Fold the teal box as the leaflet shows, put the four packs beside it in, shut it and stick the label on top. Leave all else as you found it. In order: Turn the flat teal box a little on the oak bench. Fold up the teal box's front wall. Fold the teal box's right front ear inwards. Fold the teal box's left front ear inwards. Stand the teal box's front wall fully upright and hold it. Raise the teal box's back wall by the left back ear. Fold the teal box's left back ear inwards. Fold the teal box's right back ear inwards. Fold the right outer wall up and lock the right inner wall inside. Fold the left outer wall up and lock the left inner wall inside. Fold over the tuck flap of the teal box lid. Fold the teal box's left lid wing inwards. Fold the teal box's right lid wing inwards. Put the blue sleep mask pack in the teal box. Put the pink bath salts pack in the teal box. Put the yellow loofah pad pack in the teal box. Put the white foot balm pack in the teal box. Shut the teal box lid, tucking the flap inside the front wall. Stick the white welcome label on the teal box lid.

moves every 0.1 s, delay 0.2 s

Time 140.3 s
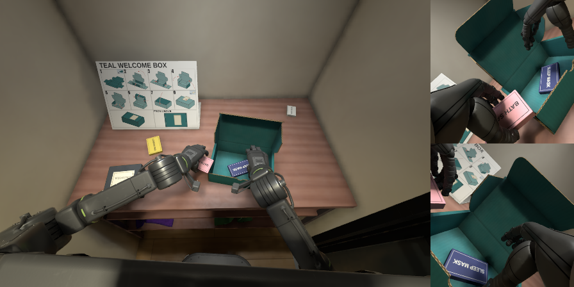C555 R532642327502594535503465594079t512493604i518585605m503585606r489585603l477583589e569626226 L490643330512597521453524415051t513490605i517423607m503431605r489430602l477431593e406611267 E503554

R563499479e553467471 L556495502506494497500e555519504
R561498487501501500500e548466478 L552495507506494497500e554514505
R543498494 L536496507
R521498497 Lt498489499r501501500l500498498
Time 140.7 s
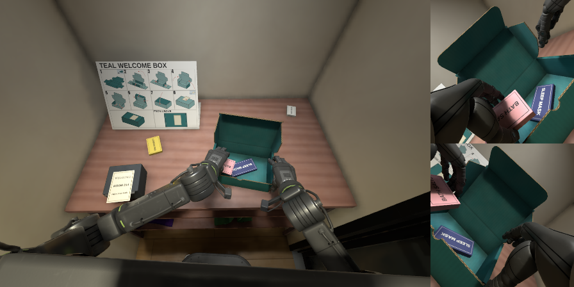C555 R551641316501593536504464593081t512490603i518589604m503589606r490590602l477585587e586617212 L509642328513595529461532414051t513490605i517423607m503431605r489430602l477431593e424620267 E503554

R505499499500501499500
R499498499
hold
hold
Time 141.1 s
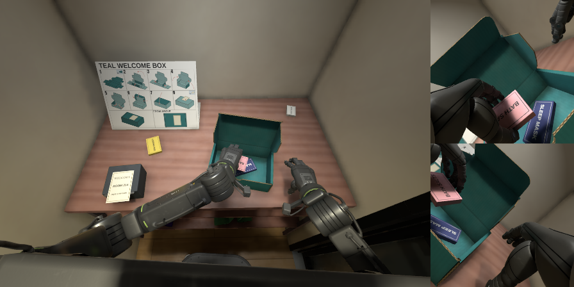C555 R561641314501593537505463593081t512490603i518589604m503589606r490590602l477585587e593610209 L518641330513593533464536414051t513490605i517423607m503431605r490430602l478431593e433622268 E503554

R500500499
hold
R499501500 L499500500
hold
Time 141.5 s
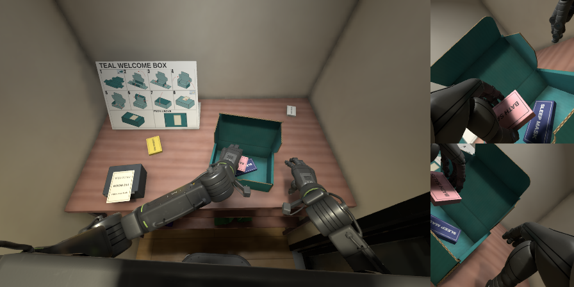C555 R562641314502593537505463593081t512490603i518589604m503589606r490590602l477585587e594611209 L518641330514593533464536414051t513490605i517423607m503431605r490430602l478431593e434622268 E503554

hold
hold
R520500505502502500500 L511506509493499500500
R538500514503505499500 L521514518486498501500
